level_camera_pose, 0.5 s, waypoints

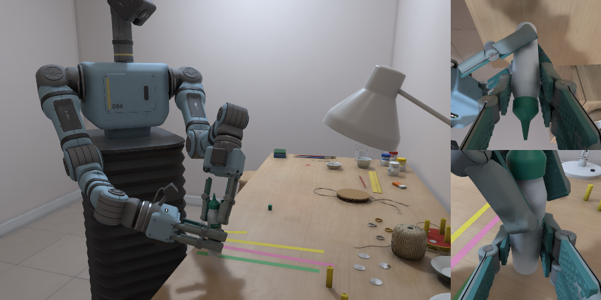R -22 344 688, 94 33 8, 9 -1 -100, 29. L -24 291 689, -18 85 -50, 94 0 -34, 30. Camera 1183, 0 21 98, 100 0 0
R495586422594533508509499400029 L494573422482585450594500466030

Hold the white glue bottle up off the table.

R495586422594533508509499400027 L494573422482585450594500466054
